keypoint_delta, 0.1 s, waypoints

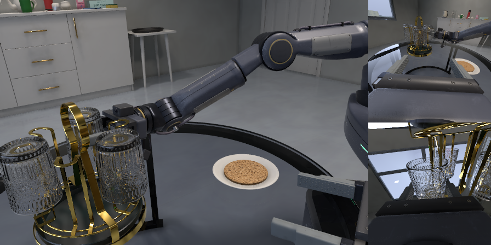R -216 242 533, -72 -11 -69, 69 0 -72, 73. L 139 256 315, -83 7 56, 56 3 83, 110. Camera 387, -2 39 92, 100 4 0

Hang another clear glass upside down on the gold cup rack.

R500500500507501493493499507 L501500500499500501499500501
